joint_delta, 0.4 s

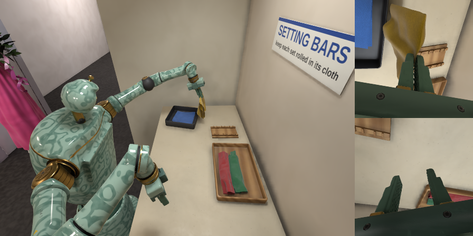R joints 121 57 -82 112 139 -121 73, 502 -262 213, 24 5 -97, -40 91 -5, 41. L joints 122 47 -96 42 -112 101 43, 676 485 206, 37 -9 -93, 91 -19 38, 4. Torso joints 226. Base. Camera 603 -607 786, -8 82 -57, 100 5 -5

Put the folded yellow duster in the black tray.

R500500500499500500500500 L515568501619488505551497 B522500500
